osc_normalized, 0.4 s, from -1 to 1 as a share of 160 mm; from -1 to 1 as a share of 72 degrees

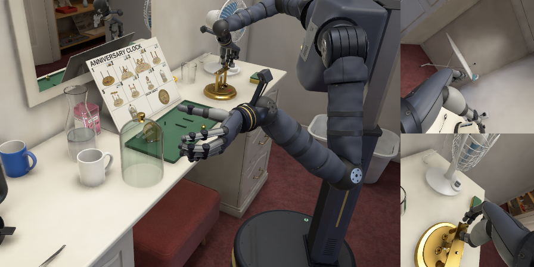R 375 -511 136, 0 0 -100, -48 -88 0, 24, tips 15 27 124, 24 66 125, 6 67 125, -10 41 65, -21 39 59. L 447 562 390, 97 20 12, 19 -98 10, 96, tips 15 12 123, 21 -106 124, 4 -106 125, -13 -107 122, -28 -104 102. Camera 373 1229 762, 5 -86 -51, -99 -9 5

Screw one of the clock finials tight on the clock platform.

[-0.004, -0.004, -0.003, 0.001, -0.005, 0.460, 0.49, 0.000, 0.000, 0.000, 0.000, 0.000, 0.000, 0.000, 0.000, 0.000, 0.000, -0.006, 0.001, 0.000, 0.000, 0.000, 0.000, 0.000, 0.000, 0.000, 0.000, 0.000, -1.00, 0.000, 0.000, 0.000, 0.000, 0.000, 0.000, 0.000, 0.000, 0.000, 0.000, 0.000, 0.000, 0.000, 0.000, 0.000]
